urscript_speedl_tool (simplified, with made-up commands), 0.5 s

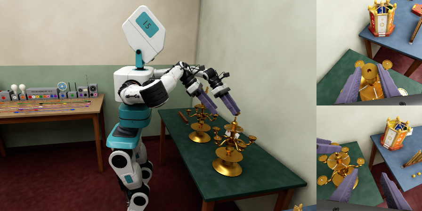R 281 316 832, 68 71 -21, -30 0 -96, 59. L 439 367 936, 53 71 -47, -65 -1 -76, 40. Base. Camera 741, 1 34 94, 100 -2 0

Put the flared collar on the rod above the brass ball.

right: speedl(in_tool([0.000, 0.000, 0.000, 0.00, 0.00, 0.00]), a=5)
right: rq_move(138)
left: speedl(in_tool([-0.027, 0.001, 0.029, 0.00, 0.00, 0.00]), a=5)
left: rq_move(195)
set_base([0.000, 0.000, 0.000])
